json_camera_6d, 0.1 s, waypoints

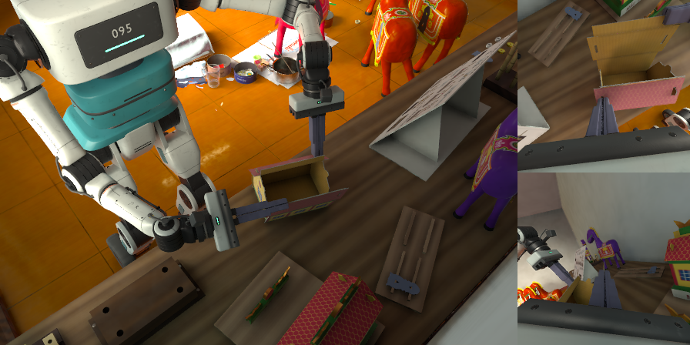R 53 73 956, 96 -23 18, 26 96 -12, 1. L 154 -57 1108, 9 82 56, -95 24 -19, 1. Base. Camera 951, 0 -63 -77
{"right": {"position": [0.053, 0.073, 0.956], "rotation": [0.142, -0.160, -0.977, 0.257, 0.959, -0.119], "gripper": 0.001}, "left": {"position": [0.154, -0.057, 1.108], "rotation": [0.293, 0.519, -0.803, -0.952, 0.236, -0.194], "gripper": 0.001}, "base": [0.000, 0.000, 0.000]}

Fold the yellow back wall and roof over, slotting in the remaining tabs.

{"right": {"position": [0.045, 0.066, 0.996], "rotation": [0.254, 0.259, -0.932, 0.171, 0.936, 0.307], "gripper": 0.000}, "left": {"position": [0.156, -0.050, 1.109], "rotation": [0.300, 0.533, -0.791, -0.950, 0.241, -0.198], "gripper": 0.000}, "base": [0.000, 0.000, 0.000]}
